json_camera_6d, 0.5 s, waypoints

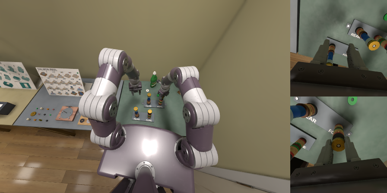R 154 3 883, 0 51 86, 75 -57 34, 31. L -74 -28 817, 0 51 86, 99 -10 6, 46. Base. Camera 914, 0 -52 -86
{"right": {"position": [0.154, 0.003, 0.883], "rotation": [-0.665, -0.642, 0.382, 0.747, -0.571, 0.340], "gripper": 0.031}, "left": {"position": [-0.074, -0.028, 0.817], "rotation": [-0.114, -0.852, 0.510, 0.993, -0.099, 0.057], "gripper": 0.046}, "base": [0.000, 0.000, 0.000]}

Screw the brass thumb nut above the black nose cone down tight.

{"right": {"position": [0.154, 0.003, 0.883], "rotation": [-0.335, -0.808, 0.484, 0.942, -0.289, 0.170], "gripper": 0.043}, "left": {"position": [-0.074, -0.028, 0.817], "rotation": [-0.114, -0.853, 0.510, 0.993, -0.099, 0.058], "gripper": 0.046}, "base": [0.000, 0.000, 0.000]}
